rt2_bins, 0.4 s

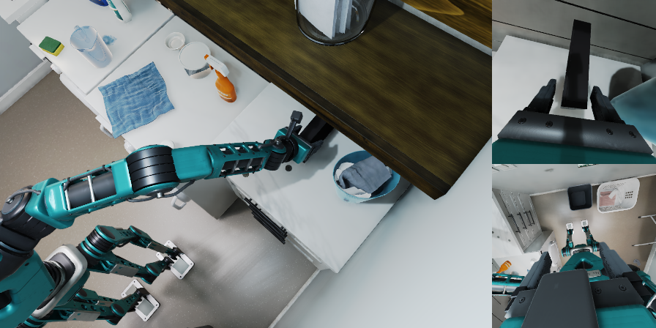R 347 11 579, 0 0 -100, 0 -100 0, 94. L 346 811 143, 5 70 -71, 100 -3 3, 66. Camera 536 469 1030, -30 18 -94, 76 64 -12

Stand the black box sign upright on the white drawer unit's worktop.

0 128 128 128 128 128 128 0 127 110 146 128 128 128 64
